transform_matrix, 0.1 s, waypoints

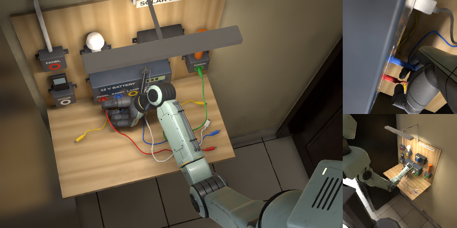R 746 -15 994, 64 73 -25, -16 -20 -97, 6, tips 22 38 128, 24 75 131, 8 53 90, -13 49 79. Base. Camera 134 317 2405, 29 -32 -90, -64 -76 7
matrix: 0.753 -0.157 0.639 0.746 -0.658 -0.195 0.727 -0.015 0.011 -0.968 -0.250 0.994; gripper: 0.006; thumb: 0.022 0.038 0.128; index: 0.024 0.075 0.131; middle: 0.008 0.053 0.090; ring: -0.013 0.049 0.079
base: 0.000 0.000 0.000

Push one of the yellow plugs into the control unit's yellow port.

matrix: 0.752 -0.158 0.640 0.741 -0.659 -0.197 0.726 -0.015 0.011 -0.968 -0.252 0.995; gripper: 0.010; thumb: 0.022 0.035 0.128; index: 0.023 0.077 0.130; ring: -0.013 0.048 0.079
base: 0.000 0.000 0.001
